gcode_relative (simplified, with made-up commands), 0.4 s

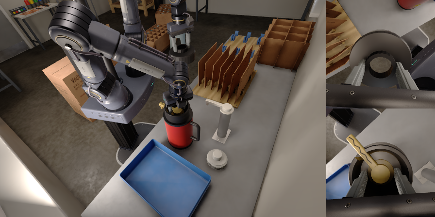R 393 -177 993, -15 21 -97, 82 58 0, 52. L 364 94 1138, 0 0 -100, -81 -58 0, 58. Base. Camera 548 -658 1536, -29 62 -72, 95 28 -14

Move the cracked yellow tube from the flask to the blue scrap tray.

T1 G91 G1 X0.2 Y-0.7 Z-14.0
T2 G91 G1 X0.0 Y0.0 Z0.0 A0.0 B0.0 C0.0 S47.7
